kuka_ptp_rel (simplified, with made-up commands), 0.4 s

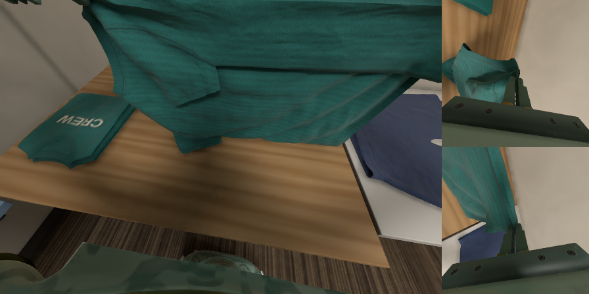R joints 135 72 -78 123 -133 107 -73, 505 -324 393, 78 0 -62, 62 0 78, 4. L joints 130 68 -72 124 -135 109 109, 510 304 393, 78 -1 -62, 62 0 78, 4. Torso joints 224. Base. Head 9 54. Camera 189 11 447, 58 9 -81, 15 -99 0

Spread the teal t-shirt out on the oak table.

R: PTP_REL {A1 -6.19, A2 -2.31, A3 -1.72, A4 -3.63, A5 -2.65, A6 -7.34, A7 2.75}
R: GRIP(0.0)
L: PTP_REL {A1 -6.11, A2 -2.13, A3 -1.39, A4 -3.80, A5 -2.84, A6 -6.81, A7 1.91}
L: GRIP(2.2)
